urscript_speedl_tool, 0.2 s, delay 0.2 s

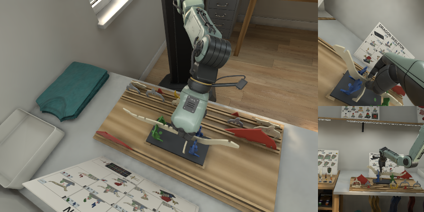R 29 510 211, -9 100 -1, -50 -5 -86, 2, tips 19 41 148, 21 70 150, 8 54 76, -13 51 67. Base. Camera 656, -12 84 53, 99 14 0

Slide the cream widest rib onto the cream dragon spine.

speedl(in_tool([0.000, 0.000, 0.000, 0.00, 0.00, 0.00]), a=5)
rq_move(248)
set_thumb([-0.002, -0.013, 0.003])
set_index([-0.002, 0.018, 0.003])
set_middle([0.000, 0.000, 0.000])
set_ring([0.000, 0.000, 0.000])
set_base([0.000, 0.000, 0.00])
